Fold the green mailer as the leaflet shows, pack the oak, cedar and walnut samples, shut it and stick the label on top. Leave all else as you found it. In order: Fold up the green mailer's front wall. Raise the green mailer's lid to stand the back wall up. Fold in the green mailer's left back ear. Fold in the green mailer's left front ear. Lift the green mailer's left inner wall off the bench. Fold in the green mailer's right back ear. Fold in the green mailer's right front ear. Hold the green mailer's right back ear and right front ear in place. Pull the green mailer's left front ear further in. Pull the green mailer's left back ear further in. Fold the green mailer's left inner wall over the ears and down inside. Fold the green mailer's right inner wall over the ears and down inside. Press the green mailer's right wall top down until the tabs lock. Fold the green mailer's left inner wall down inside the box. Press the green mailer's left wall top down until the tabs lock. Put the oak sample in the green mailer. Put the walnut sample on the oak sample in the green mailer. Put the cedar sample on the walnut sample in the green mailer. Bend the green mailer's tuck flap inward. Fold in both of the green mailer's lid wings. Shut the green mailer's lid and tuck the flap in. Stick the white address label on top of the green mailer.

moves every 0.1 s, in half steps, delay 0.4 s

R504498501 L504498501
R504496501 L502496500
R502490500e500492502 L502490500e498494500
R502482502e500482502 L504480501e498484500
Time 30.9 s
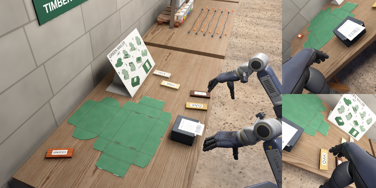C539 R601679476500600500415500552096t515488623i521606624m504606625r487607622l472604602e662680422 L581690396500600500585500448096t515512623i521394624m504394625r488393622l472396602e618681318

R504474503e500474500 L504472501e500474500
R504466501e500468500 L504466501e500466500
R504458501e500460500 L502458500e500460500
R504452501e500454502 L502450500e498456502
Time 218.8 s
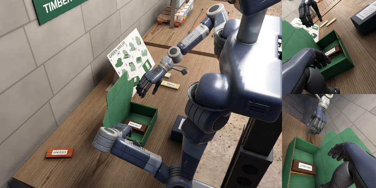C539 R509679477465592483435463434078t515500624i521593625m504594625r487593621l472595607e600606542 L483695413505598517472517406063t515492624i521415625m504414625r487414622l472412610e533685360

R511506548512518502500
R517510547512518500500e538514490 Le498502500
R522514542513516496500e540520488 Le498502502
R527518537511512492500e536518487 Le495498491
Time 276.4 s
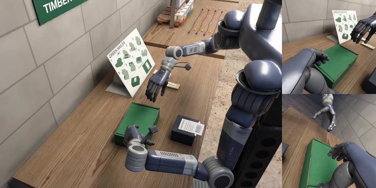C539 R523684476485597479446474420075t515502624i521592626m504592626r487593622l472592608e602655556 L506686414545571554568513427086t515503624i521402625m504403625r487402621l472401605e566681365

B493489515
hold
hold
hold
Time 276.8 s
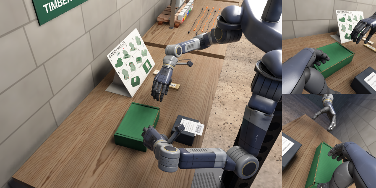C539 R529684478488597476459474413075t515502624i521592626m504592626r487593622l472592608e593655570 L522686414536571561578513439086t515503624i521402625m504403625r487402621l472401605e592681376

hold
hold
hold
L502498500
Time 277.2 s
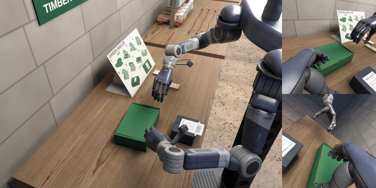C539 R529684477489597477461474412075t515502624i521592626m504592626r487593622l472592608e591655572 L523686413535571562579513440086t515503624i521402625m504403625r487402621l472401605e595681378

hold
hold
hold
Le494504511
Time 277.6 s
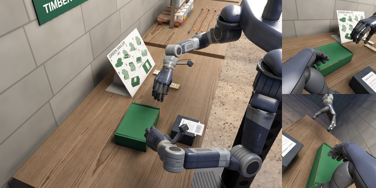C539 R529684478489597477460474412075t515502624i521592626m504592626r487593622l472592608e592655572 L523686413535571561579513440086t515503624i521402625m504403625r487402621l472401605e596681378

Le490508527
Le487508532
Le485508534
Le485506534
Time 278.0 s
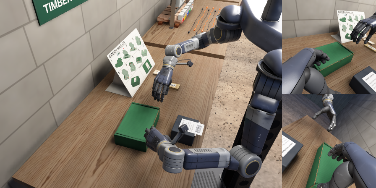C539 R529684477489597477460474412075t515502624i521592626m504592626r487593622l472592608e592655572 L523686413535571561579513440086t515503624i521402625m504403625r487402621l472401605e595681378

Le485504532
Le485504530
Le484502528
Le484502528
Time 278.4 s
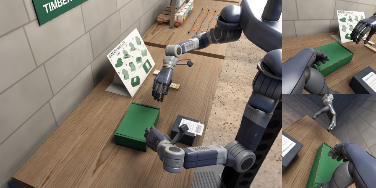C539 R529684478489597477460474412075t515502624i521592626m504592626r487593622l472592608e592655572 L523686413535571561579513440086t515503624i521402625m504403625r487402621l472401605e593682384

Le484500528
Le484500528
Le483498530
R498500502t500503500i500497500m500497500r500497500l500496501 L508498501500500502500t500495500i500505500m500504500r500505500l500503501e489500531
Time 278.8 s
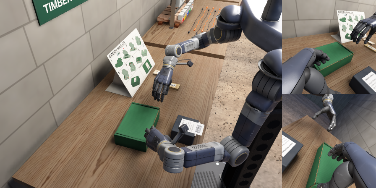C539 R529684478489597477460474412075t515502624i521592626m504592626r487593622l472592608e592655572 L523686413535571561579513440086t515503624i521402625m504403625r487402621l472401605e590683391

R468504511504506499500t500512500i500489500m500489500r500488500l500488501 L546500515497500518500t500487500i500513500m500512500r500513500l500510504e543516535
R434510522507512495500t500512500i500489500m500488500r500488500l500488501 L592502532496498538500t500487500i500513500m500512500r500513500
R419512528509514495500t500511500i500489500m500488500r500488500l500492499 L617502540495496548500t500489500i500511500m500512500r500512500l500510502
R416512532509514495500t500510500i500488500m500488500r500488500l500492499 L621500541495496548500t500495500m500505500r500505500
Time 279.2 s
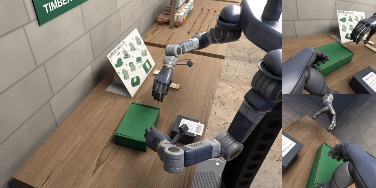C539 R529684478489597477460474412075t515502624i521592626m504592626r487593622l472592608e592655572 L523686413535571562579513440086t515503624i521403625m504403625r487402621l472402605e587683397

R417512530509514495500t500510500i500488500m500487500r500488500l500490500e443478491 L615502540497498546500t499500500i500501500m500501500r500504500l500505500
R419512526509514495500t500510500i500489500m500492500r500489500l500495500e445476489 L609504539497498544500t500496500i500502500m499500500
R443508517t500508500m500494500r500495500l500495500 L606506537498498542500t500501500i500501500e655436570
R478502509502504500500t500502499i500497499m500498499r500497500 L602506536498500540500t500495500i500503500m500502500e637416580
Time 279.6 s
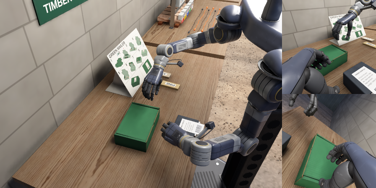C539 R517686482490598482454479414052t515513624i521580626m504580626r487580622l473579610e584654571 L539687419516579560575529441059t515490624i521416625m504415625r487416621l473412609e607688406

Rt500501500i500499500m500498500l500499500 L599504538496500540500t500499500i500501500m501500500e631392567
Rt500502500i500498500m500498500l500499500 L599504538496498540500t500499500m500502500e629368540
Rt500508498i500496499m500497499 L596506533496498538500t500501500i500499500e613360517
Rt500502500i501500500m500500499 L564506518498500524500e564408504
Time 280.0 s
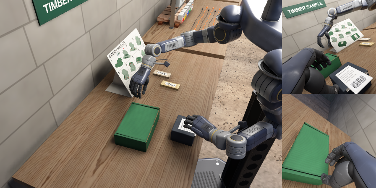C539 R500689488493599488446486417026t515526625i521566626m504567626r487567622l473570609e573650568 L564688428484581557561553441054t515487624i521419625m504417625r487419621l473417609e644679420

Ri500502500m500501500 L524504504499500508500e521468497
hold
L500500500
hold
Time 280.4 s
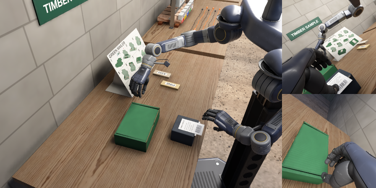C539 R500688488492599488445486418019t515530623i521563625m504564625r487566622l472569609e573650569 L583688436461575554545566441052t515486624i521420625m504419625r487419621l473417609e671652430

hold
hold
hold
L504500499
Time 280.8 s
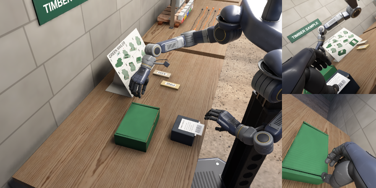C539 R500689488492599488445486418023t515528624i521566625m504566625r487566622l472568609e573650569 L584688436460574554544567440052t515486624i521420625m504420625r487419621l473417609e673648430

hold
R502498498 L502500498
hold
hold
L507542495515510508500t500495500i500505500m500505500r500505500l500504500
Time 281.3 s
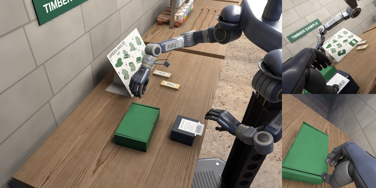C539 R500689488492599488445486418023t515528624i521566625m504566625r487566622l472568609e573650569 L584688436460574554544567440052t515486624i521420625m504420625r487419621l473417609e674648430

L507580495528520518500
L492586499528520518500i500505500m500505500r500505500l500504500
L477570507522516514500t500496500i500505500m500505500r500505500l500504500
L470544514513510508500t500496500m500505500l500504500
L469520516i500504500m500505500r500504500l500504500
